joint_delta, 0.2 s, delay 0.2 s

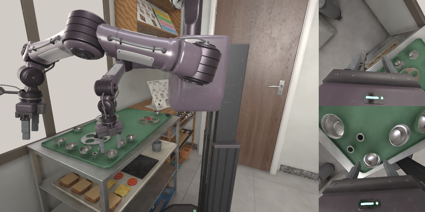R joints 91 10 -111 97 -69 -2 51, 408 3 64, 0 0 -100, -82 -57 0, 68. L joints 104 11 -116 55 -73 16 -29, 661 130 202, 17 4 -99, 27 -96 0, 64. Torso joints 755. Base. Camera 201 698 464, -3 -96 -27, -100 2 1

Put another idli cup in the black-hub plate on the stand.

R484494490484512489491500 B500500500
